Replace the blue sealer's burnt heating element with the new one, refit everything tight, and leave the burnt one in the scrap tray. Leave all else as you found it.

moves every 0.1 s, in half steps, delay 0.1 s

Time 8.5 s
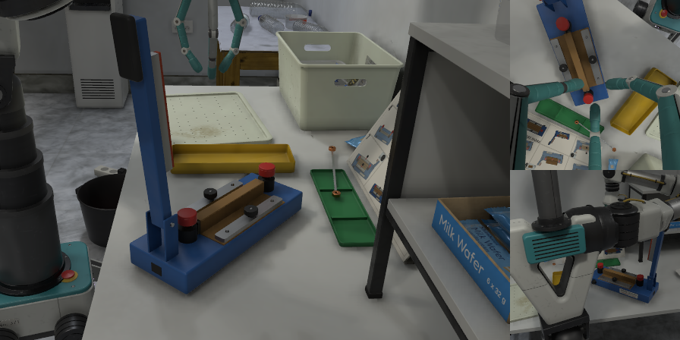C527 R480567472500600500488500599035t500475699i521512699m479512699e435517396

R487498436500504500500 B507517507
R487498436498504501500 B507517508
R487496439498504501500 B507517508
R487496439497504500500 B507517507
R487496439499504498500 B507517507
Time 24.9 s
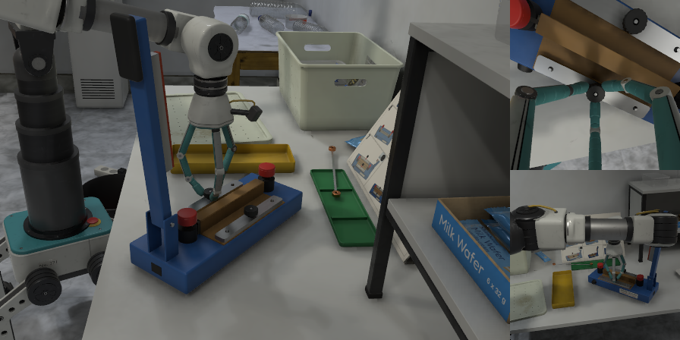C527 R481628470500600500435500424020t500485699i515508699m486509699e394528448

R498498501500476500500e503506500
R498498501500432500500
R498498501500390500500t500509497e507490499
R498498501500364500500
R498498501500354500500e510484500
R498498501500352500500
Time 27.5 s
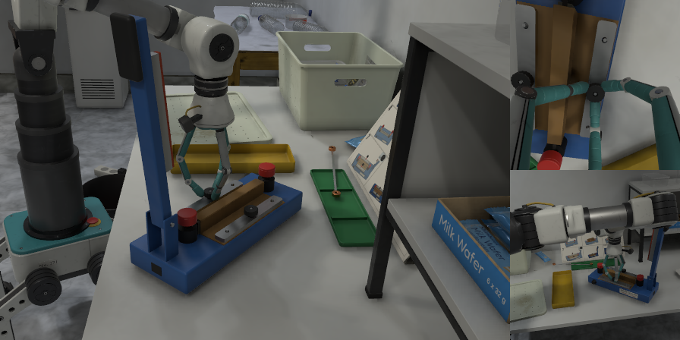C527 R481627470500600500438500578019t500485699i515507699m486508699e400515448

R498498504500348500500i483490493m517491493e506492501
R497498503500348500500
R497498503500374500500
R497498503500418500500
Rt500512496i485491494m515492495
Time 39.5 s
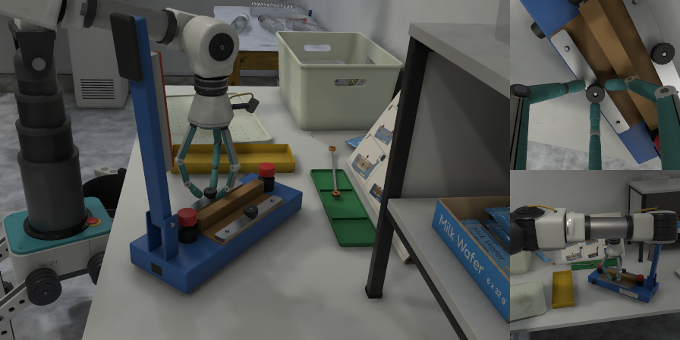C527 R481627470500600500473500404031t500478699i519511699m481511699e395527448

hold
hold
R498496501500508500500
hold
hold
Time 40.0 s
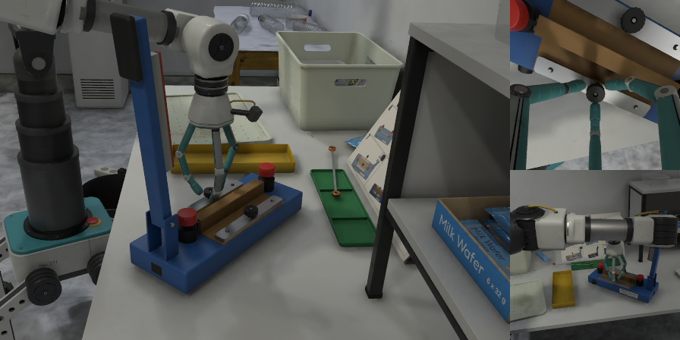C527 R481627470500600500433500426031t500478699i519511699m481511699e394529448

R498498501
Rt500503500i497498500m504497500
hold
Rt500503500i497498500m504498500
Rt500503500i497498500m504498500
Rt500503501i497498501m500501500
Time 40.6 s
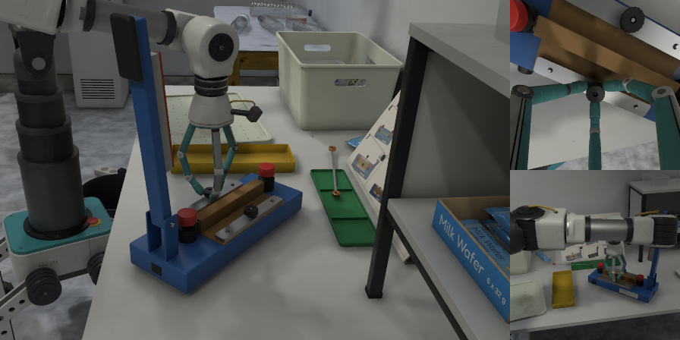C527 R481627470500600500433500426023t500482699i516509699m485509700e394529448

Rt500503501i500500501m499500500
Rt500502499i497498498m505497498
Rt500506497i491494496m511493496
Rt500507497i489493496m512493496
Rt500508497i488493496m513493496
R498496501499476498500
R498496501499434498500e504488499
R498496501499392498500e507486499
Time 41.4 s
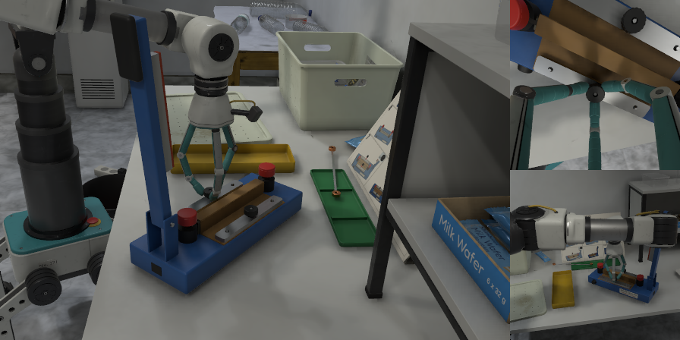C527 R481627470500600500436500423020t500484698i514509699m485508699e394529448

R498496501500366500500
R498496501500356500500e510486500
R498496501500352500500
R498496501500350500500e510484500
R498496501500350500500t500510497i488491495m516494495
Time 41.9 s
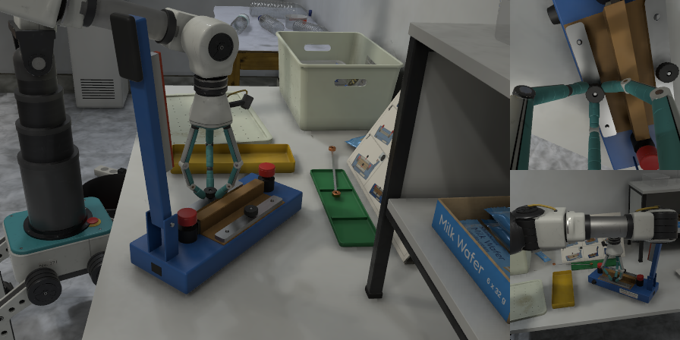C527 R481627470500600500520500402020t500484698i514508699m485507699e395525448

R498496501500350500500i487490495e507486499
R498496501500352500500t500511497i486490494m517493494
R498496501500352500500t500512496i484491494m517492494e507486499
R498496501500352500500
R498496501500350500500t500510497i487492495m514494495e511490501
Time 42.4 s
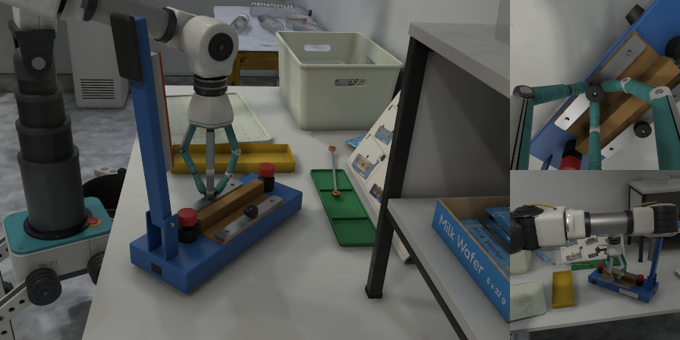C527 R480627470500600500594500465019t500484698i514508699m486508699e396522448

R500496503500350500500t500511497i485491494m516492494
R500496503500350500500t500508498i489493496m512495496e511490501
R500496503500350500500i488492495m513494495
R498496501500352500500i489493496m512495496e511490501
R498498501500352500500
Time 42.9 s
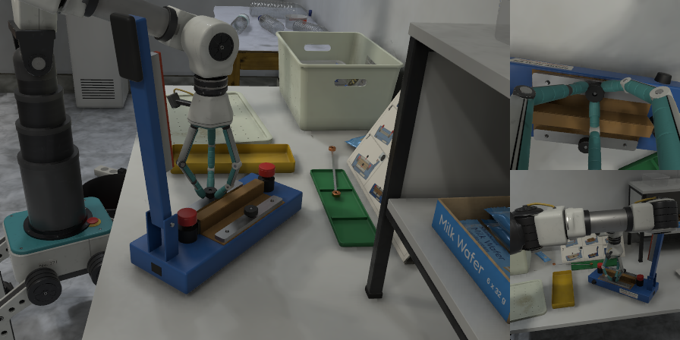C527 R481627470500600500580500560020t500484699i514507699m486507699e398519448

R497498503500352500500t500510496i487492495m514494495e508492501
R497496503499350498500t500509497i489493496m512495496
R497496503499350498500e506492501
R498496501500350500500t500510497i487492495m514494495
R498496501500352500500t500511496i485491494m516493494e508492501
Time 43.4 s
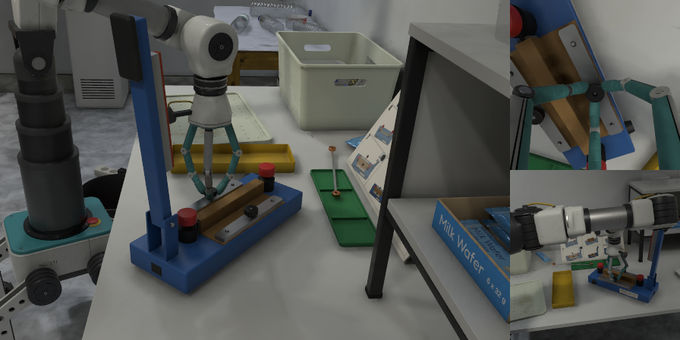C527 R480627470500600500492500600020t500484698i515507699m486508699e399516448

R498496501500352500500t500510497i487492495m514494495
R498496501499352498500t500511497i485491495m515493495e510492502
R497496503499350498500t500508498i489493496m511494496
R497496503499374498500t500509498i486493495m513493496e510496502
R498492501500418500500t500510497i484492494m514491495
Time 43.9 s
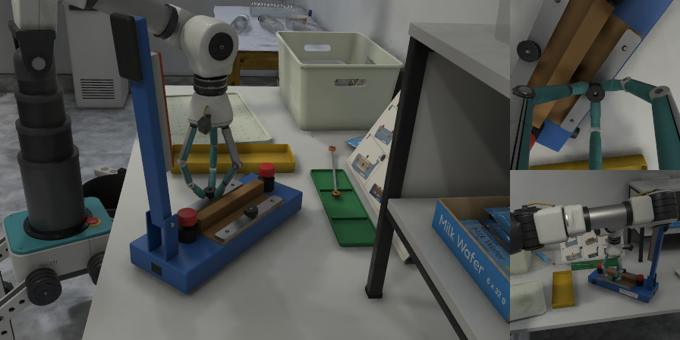C527 R480627470500600500412500547020t500484698i515507699m487508699e400514448

R498492501500460500500t500512496i482491493m516490494
R498492501t500510497i485492494m514492495
Rt500507498i488493496m511493496
hold
hold
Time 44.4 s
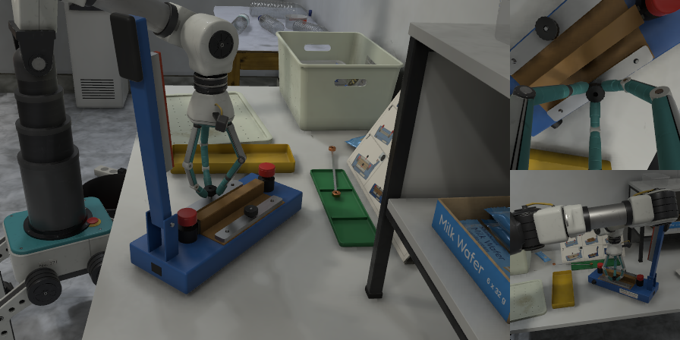C527 R481626470500600500402500522019t500484699i515507699m486508699e400513448

R498480501500514500500
R497464505500530500500
R494456521500544500500
R487462538500548500500e492504499
R482476558500550500500e500508500
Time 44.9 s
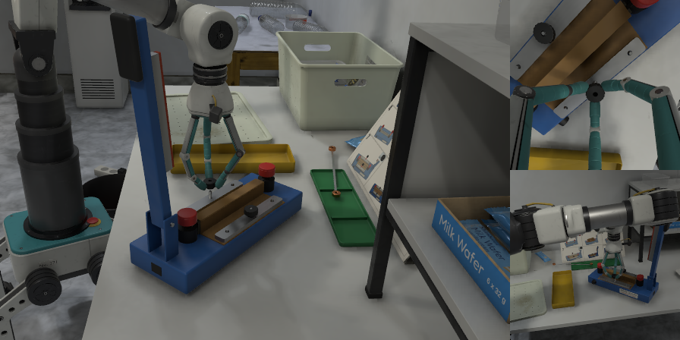C527 R480622472500600500407500537020t500484699i515507699m486508699e398512448

R481490572500550500500e507510499
R478504577500550500500e516510500
R480514578500550500500
R479528573501550502500
R483540568501550502500t501508498i487494495m511493496
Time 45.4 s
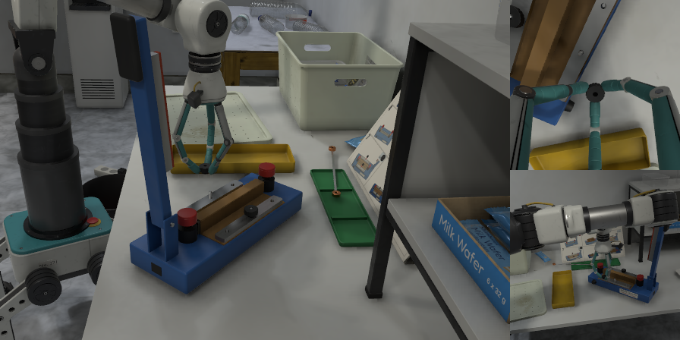C527 R477621485500600500425501566020t500484699i515507699m486508699e399513448

R482552558501550502500
R486560550500550500500e542518504
R487568538500550500500e539522504
R491572530502548499500
R492572522502536499500
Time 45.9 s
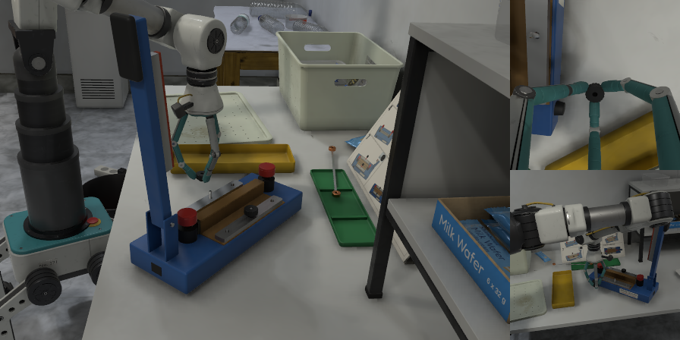C527 R474633495500600500451500587020t500484699i514508699m486507699e407516449

R494564515
R495544509
hold
R497508503
hold
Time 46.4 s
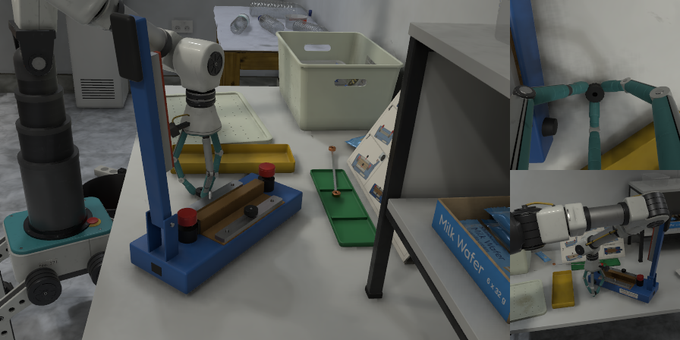C527 R474643498500600500462500592019t500484699i514508699m486507699e413518450

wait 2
R498498501498500501500t500504499i494497498m505497498
Rt500501500i500500501m500500501
Rt500499500i501500500m499500500
Rt500498500i501501500m499501500
Rt500498500i502501499m499501499
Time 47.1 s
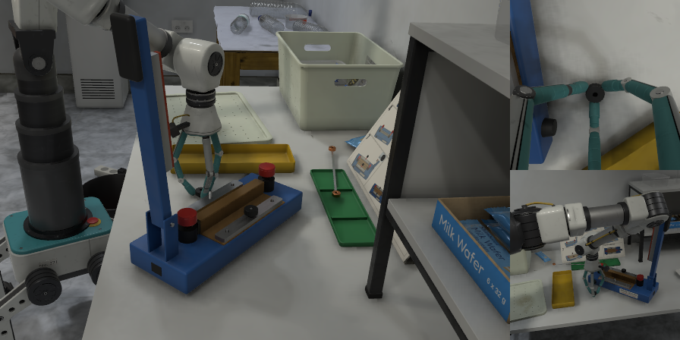C527 R474643498500600500462500592022t500483699i516508700m484508700e414518450

Rt500497500m498501500
Rt500495500i504503500m495503500
hold
Ri503502501
Rm499501500
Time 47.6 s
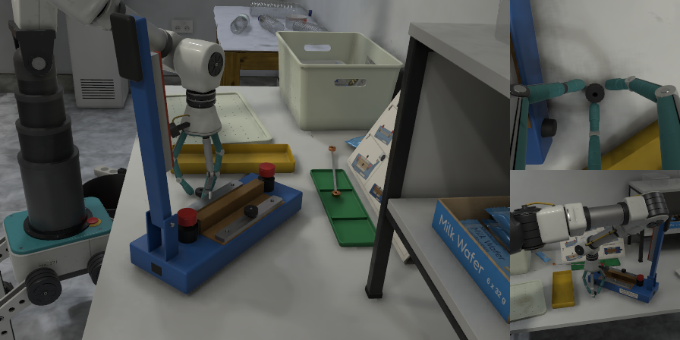C527 R474643497500600500462500592034t500476699i520512699m479511700e414518450

R498488501500508500500t500499500
R497472500500522500500
R500454497499536498500
R502440493499544498500e458500490
R507432487500548500500
R511430481500548500500
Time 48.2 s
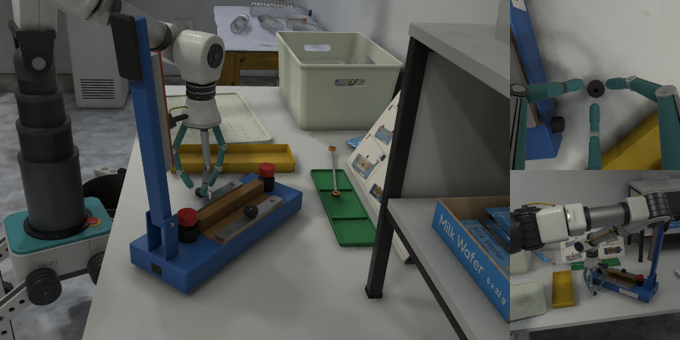C527 R474638497500600500476500597036t500476699i521512700m479512700e411518449

R514432473500548500500
R521438465500548500500
R527446457500548500500e476506496
R533456448500550500500
R534466444500550500500
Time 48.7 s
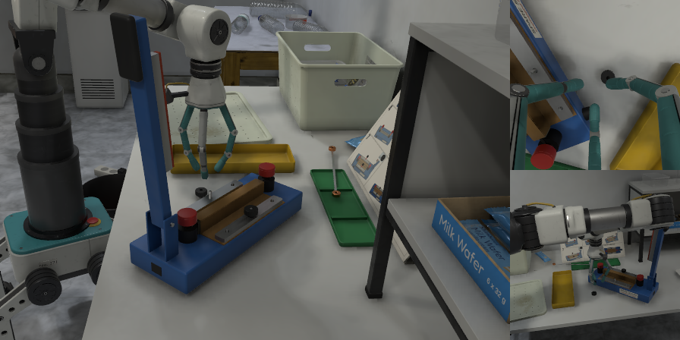C527 R477626491500600500509500600036t500476699i521512700m479512700e403518448

R536476440500548500500
R538482439500548500500
R539488437500548500500e511510501
R539490437500548500500e514510501
R539494437500548500500e514512501
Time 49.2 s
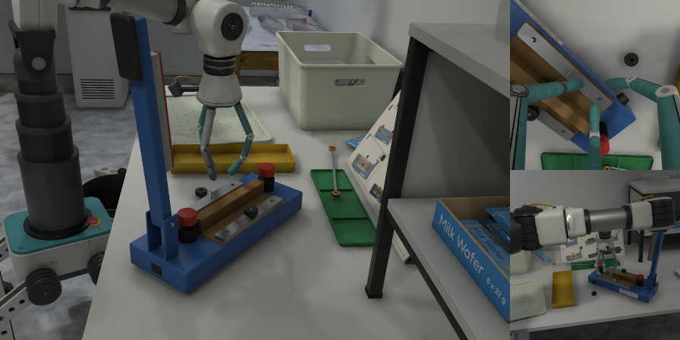C527 R485621480500600500541500591036t500476699i521512700m479512700e403519448

R539496437500548500500
R539496437499548498500
R539496437499550498500
R538496436499550498500
R539498437500550500500
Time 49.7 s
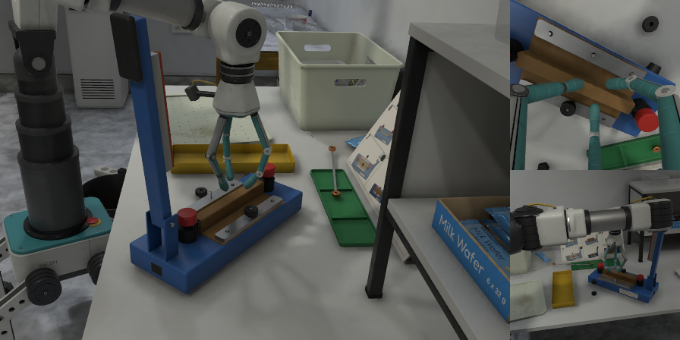C527 R493620467500600501568500573036t500476699i521512700m479512700e406520448

R539500437500548500500e536510507
R533500448498540501500e531512506
R519500466497526500500e522510505
hold
R499498496499504498500
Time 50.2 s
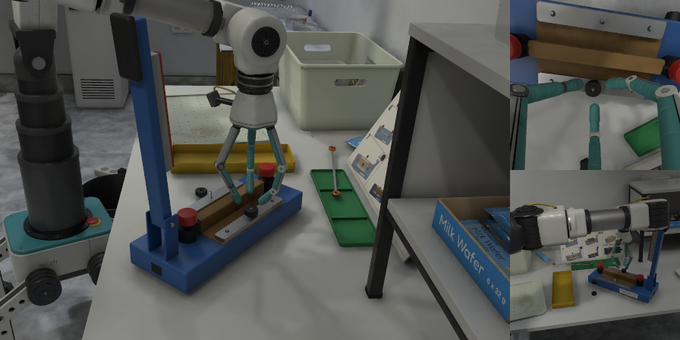C527 R500621456500600501587500550036t500476699i521512700m479512700e411521449

hold
hold
R498514501
R498528501
R498538501
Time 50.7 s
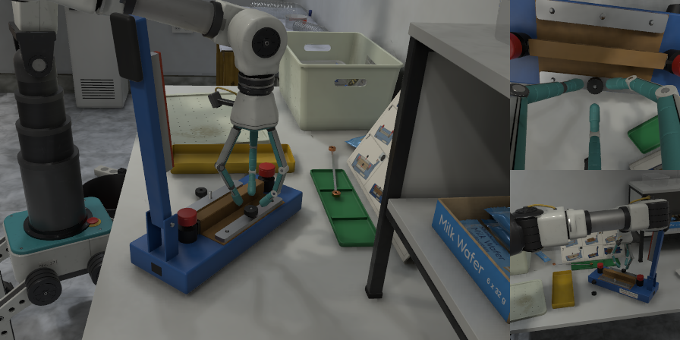C527 R500621455500600500588500548036t500476699i521512700m479512700e411522449

R498534501
R498522501
hold
hold
hold
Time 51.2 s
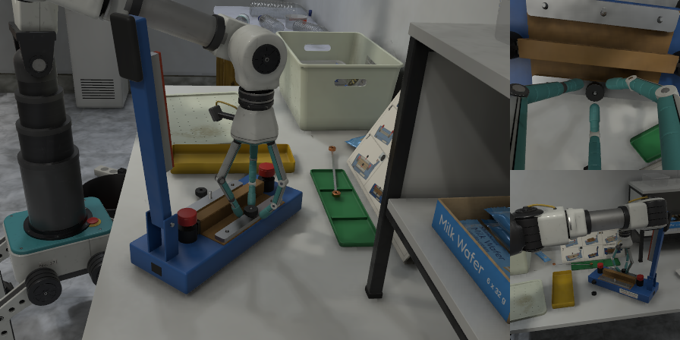C527 R500627455500600500588500548036t500476699i521512700m479512700e413522450

hold
Rt500504501i495497500m505498500
hold
Rt500505500i495497500m505498500
Rt500506500i495497500m505497500
Rt500506500i495497500m505497500
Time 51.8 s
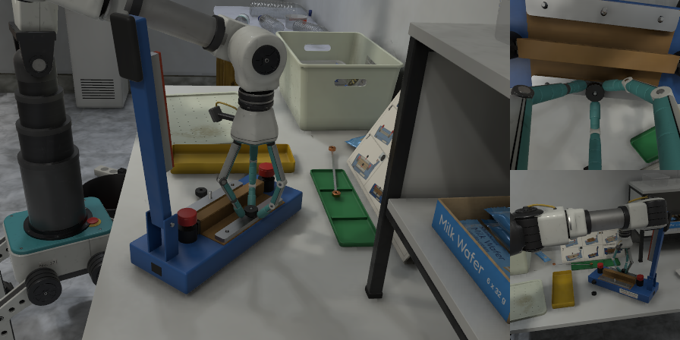C527 R501628455500600500588500548025t500481700i516509700m484509700e413522450

Rt500501500i499500500m505497500
Rt500505498i493496497m505497498
Rt500510496i487492495m511493495
Rt500511496i485492494m512493494
hold
R497498503500494500500m512492495
R497496503500482500500
R497496503500456500500
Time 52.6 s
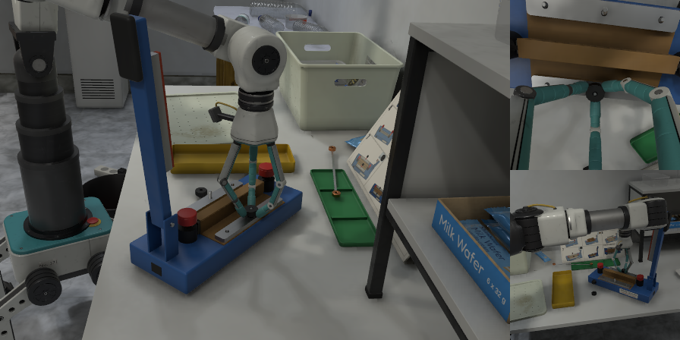C527 R500628455500600500587500549020t500484699i514508700m486508699e413522450

R498496501500420500500
R498496501499390498500i488491495m513494495e506504501
R497496500499372498500
R497496500499364498500
R497496500498362501500e510500502
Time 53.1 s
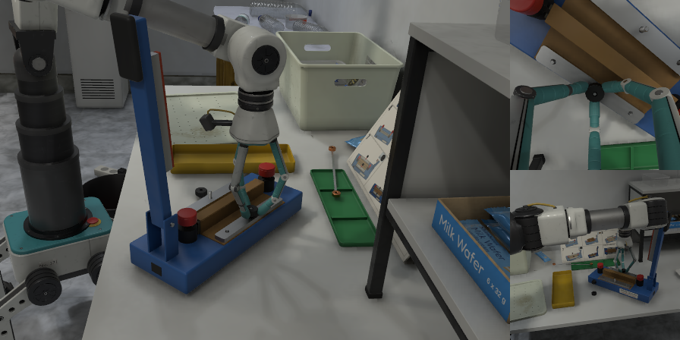C527 R500628455501600500544500590020t500484699i514509699m486507699e413521450

R498496501498362501500
R498496501498362501500
R498496501500362500500e507500502
R498496501500362500500
R498496501500360500500i488490495m514495495
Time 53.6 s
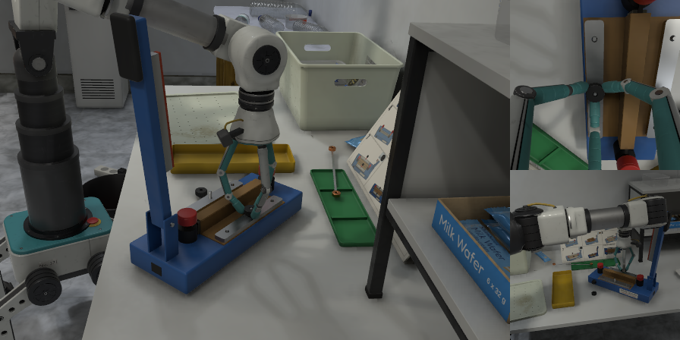C527 R500628455500600500454500589019t500484699i514509699m486508699e414521450

R498496501499360498500e506504501
R498496501499360498500
R497496500499362498500
R497496500500384500500
R498496501500424500500
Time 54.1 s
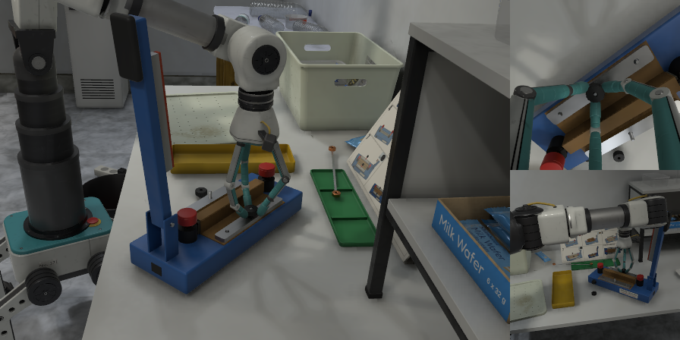C527 R500628455500600500401500515020t500484699i514509699m486509699e414520450

Rt500510497i487488494m516492494
Rt500509497i488489495m514494495
Rm515493495
Rt500511497i485488494m517492494
Rt500506499i491492497m511495497
R497496500500504500500t500502499i497497499m504498499
R497496500500514500500t500499500i501500500m499500500e504506502
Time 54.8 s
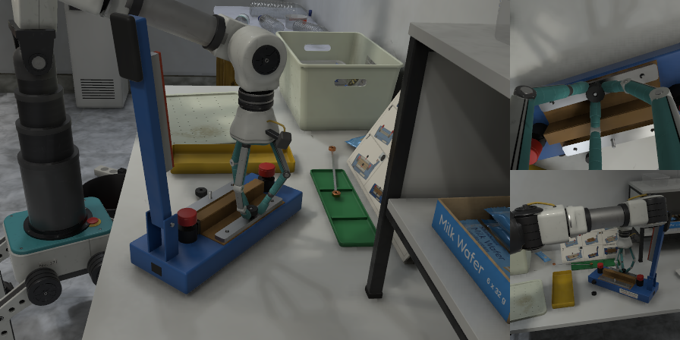C527 R500628455500600500400500491020t500484699i514509699m486509699e414520450

R497498500500552500500t500499500i501500500m499501500
R497498503500594500500t500498500i502501500m499501500e503512500
R497496503500626500500t500498500i502501500m499501500
R497496503500642500500t500497500i502502500m498501500
R496498501500648500500t500498500i502501500
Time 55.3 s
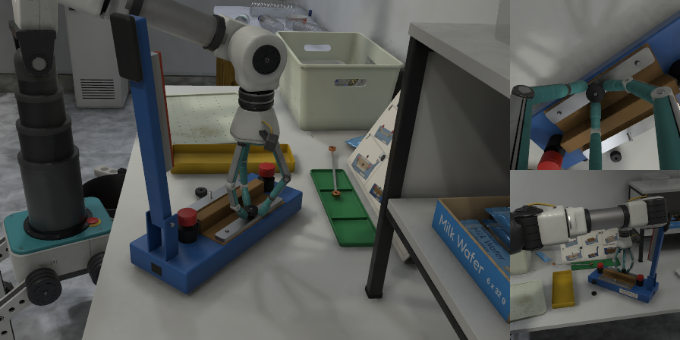C527 R501627455500600500405500530025t500481699i517510700m484510700e413521450

R498498501500650500500m498500500e507504502
R498498501500650500500t500499500
R498496501500650500500
R497496503500650500500e504504502
R497496503502650499500
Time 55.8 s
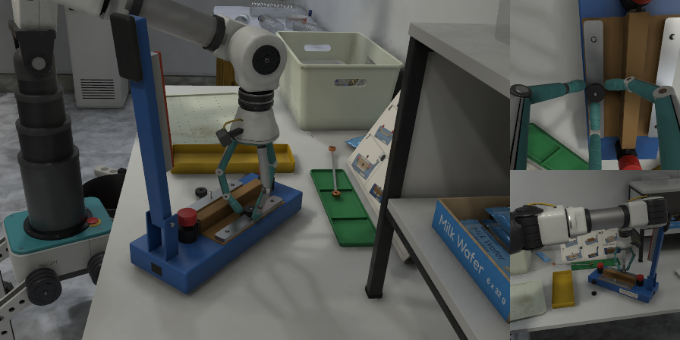C527 R500628455500600500474500597030t500479699i519511700m481511700e414521450

R497498503502650499500e503510500
R498498501500650500500
R498498501500650500500
R498498501500650500500e507502502
R497498500500652500500
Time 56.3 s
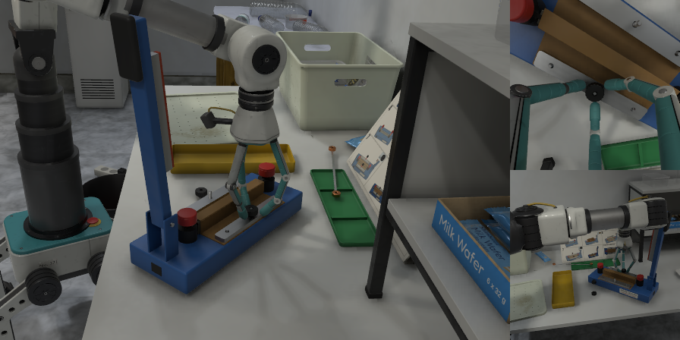C527 R501628455500600500568500573030t500478699i519511700m481511700e413521450

R496496501502652499500e503510500
R496496501502652499500
R498496501502650499500
R498496501500650500500e507504502
R498496501500650500500
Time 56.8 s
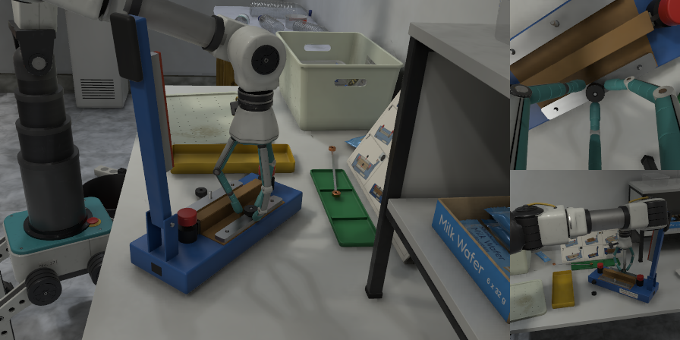C527 R500628455500600500598500480030t500478699i519511700m481511700e413522450

R498496501500650500500e503512500
R496496501500650500500
R497496503500650500500
R497498503500650500500
R498498501500650500500e507504502
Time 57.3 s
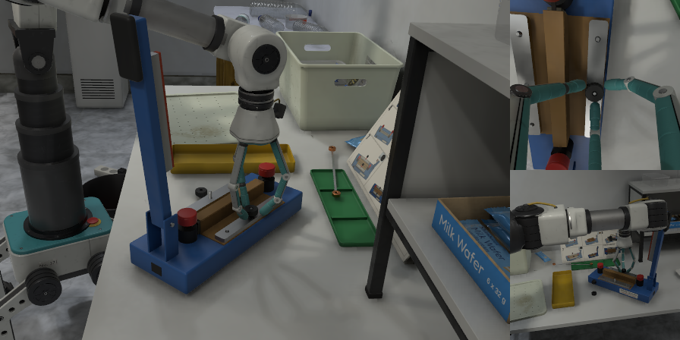C527 R500627455500600500535500406030t500478699i519511700m481511700e413523450

R498498501500650497500
R497498500500650497500e500512500
R498496501500644500500
R497496503500606500500
R497496503500562500500
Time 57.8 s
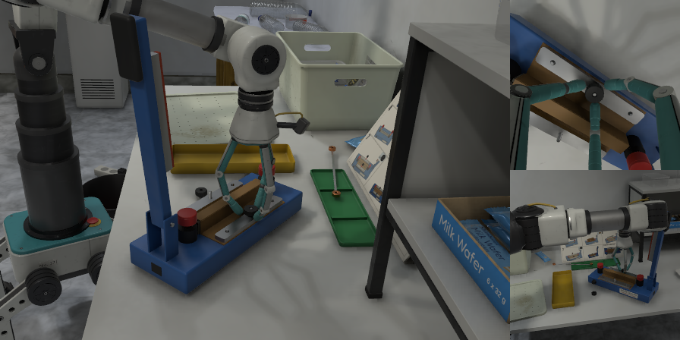C527 R500628455500600500439500420030t500478699i519511700m481511700e412523450

hold
hold
hold
R498498501
Rt500504500i495497499m505497499
hold
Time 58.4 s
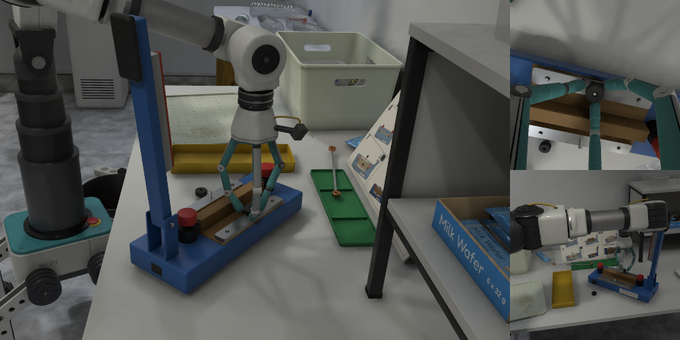C527 R500628455500600500420500440030t500478699i519511700m481511700e412523450

Rt500504500i495497500m505497500
Rt500504500i501500500m499500500
Rt500501500i499499500m502499500
Rt500505498i492495497m509495497
Rt500510496i485491494m516491494
Rt500513495i483490493m518490492
R498496501500476500500m517490493
R498496501500432500500
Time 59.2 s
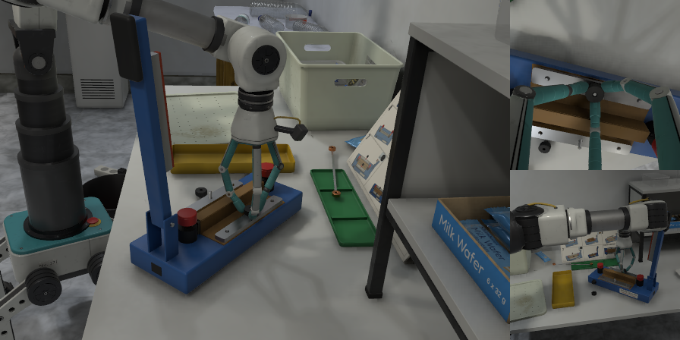C527 R500628455500600500420500440019t500484699i514508699m486508699e412523450

R498496501500390500500e510500502
R498496501500364500500
R498496501500354500500e507500502
R498496501500350500500
R498496501500348500500e507500502
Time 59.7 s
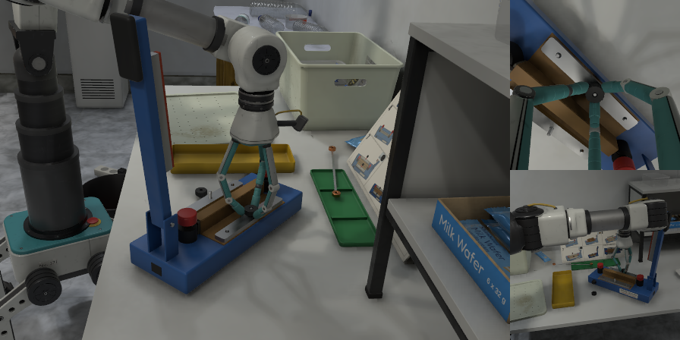C527 R500628455500600500474500404019t500484698i513508699m486508699e413523450

R498496501500348500500
R498496501500348500500
R497496500500348500500e506504501
R497496503499348498500m518492493
R497496500499348498500
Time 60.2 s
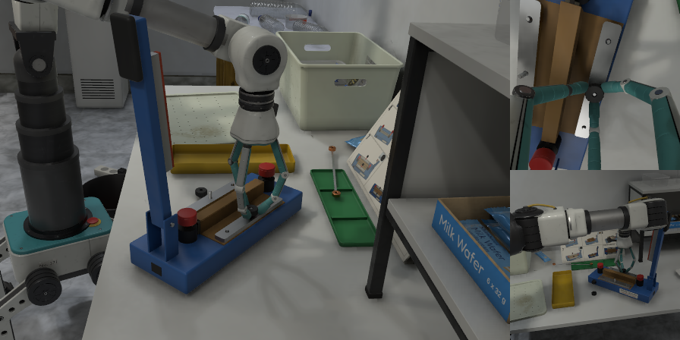C527 R501628455500600500569500427019t500484698i513508699m485507699e413522450

R497496500499350498500e510496502
R498496501498350501500
R498496501498348501500e510502502
R498496501498348501500
R498496501500348500500
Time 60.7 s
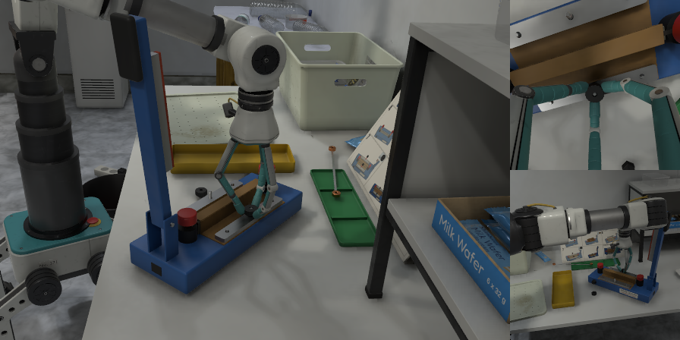C527 R500628455500600500598500520019t500484698i514508699m486508699e413521450

R498496501500348500500e507498502
R498496501500348500500
R498496501500348500500e507502502
R498496501500348500500
R498496501499348498500e506504501
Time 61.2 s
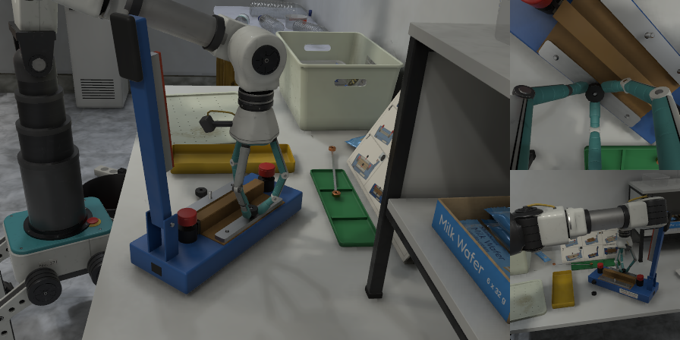C527 R500628455500600500533500594019t500484698i514508699m486508699e413521450

R498496501499348498500
R498496501499348498500
R498496501497350500500e510498502
R498496501498350501500
R498496501498348501500e507502502
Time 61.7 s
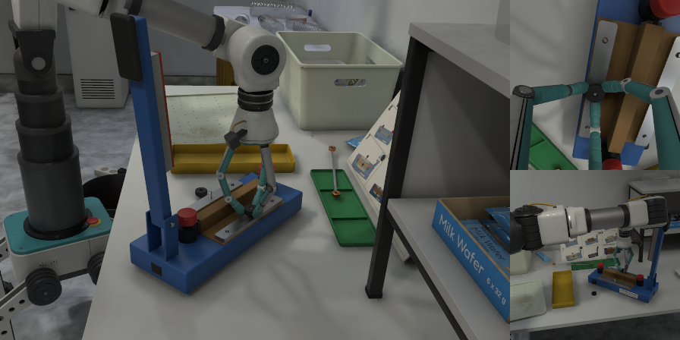C527 R500628455500600500437500578019t500484698i514508699m486508699e414520450

R498496501500348500500
R498496501500372500500
R498496501500416500500
hold
hold
